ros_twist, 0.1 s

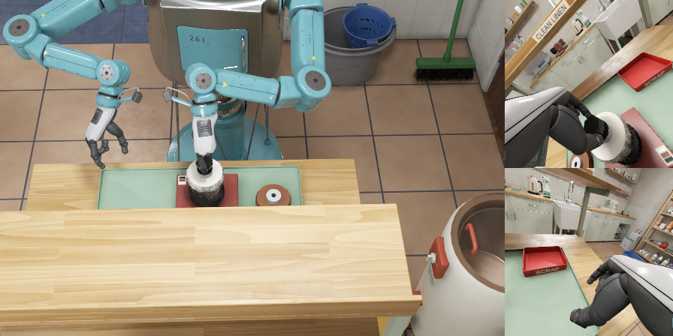R 505 -230 138, 29 31 -91, 72 -69 0, 37, tips 15 11 124, 15 83 125, 6 44 74. L 540 17 192, 0 0 -100, -97 -23 0, 19, tips 15 -24 124, 17 -70 125, 7 -44 63. Base. Camera 1506 192 1572, -57 -3 -82, -7 100 1

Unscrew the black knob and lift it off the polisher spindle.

right_twist: {linear: {x: 0.000, y: 0.000, z: 0.000}, angular: {x: 0.00, y: 0.00, z: 0.00}}
right_gripper: {position: 0.038}
right_thumb: {thumb_x: 0.000, thumb_y: 0.000, thumb_z: 0.000}
right_index: {index_x: 0.000, index_y: 0.000, index_z: 0.000}
right_middle: {middle_x: 0.000, middle_y: 0.000, middle_z: 0.000}
left_twist: {linear: {x: 0.000, y: 0.000, z: 0.000}, angular: {x: 0.00, y: 0.01, z: 1.90}}
left_gripper: {position: 0.004}
left_thumb: {thumb_x: -0.013, thumb_y: 0.100, thumb_z: 0.040}
left_index: {index_x: -0.015, index_y: -0.106, index_z: 0.046}
left_middle: {middle_x: 0.000, middle_y: 0.000, middle_z: 0.000}
cmd_vel: {linear: {x: 0.000, y: 0.000}, angular: {z: 0.00}}
